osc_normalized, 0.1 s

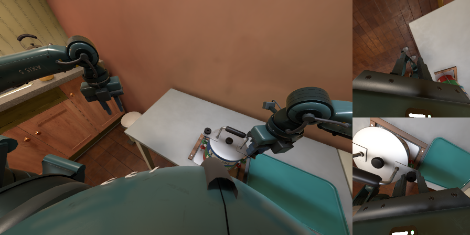R 348 -189 186, 0 0 -100, 37 -93 0, 26. L 354 338 237, 0 0 -100, 61 -79 0, 33. Base. Head 16 49. Camera 105 21 561, 63 18 -75, 27 -96 0

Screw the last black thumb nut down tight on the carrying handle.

[0.000, 0.000, 0.000, 0.001, -0.001, -0.328, 0.57, 0.000, 0.000, 0.000, 0.000, 0.000, 0.000, 0.41, 0.000, 0.000, 0.000, 0.000, 0.000]
